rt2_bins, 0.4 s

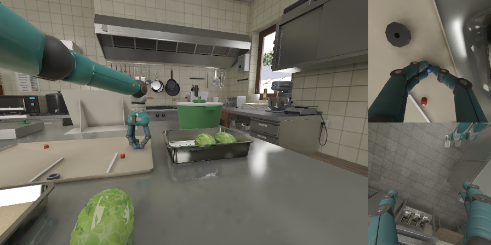R 385 -456 444, 0 0 -100, 0 100 0, 126, tips 0 -75 146, 12 74 147, -12 74 147. L 473 637 23, -2 4 -100, 54 -84 -4, 7, tips 0 14 147, 12 -10 148, -12 -10 147. Base. Head 45 10. Camera 173 65 227, 70 70 -17, 71 -71 0

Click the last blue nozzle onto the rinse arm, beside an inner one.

0 128 128 128 128 128 128 0 128 128 128 128 128 128 128 128 128 128 128 146 128 128 128 255 128 122 126 128 132 127 128 132 127 128 128 128 128 128
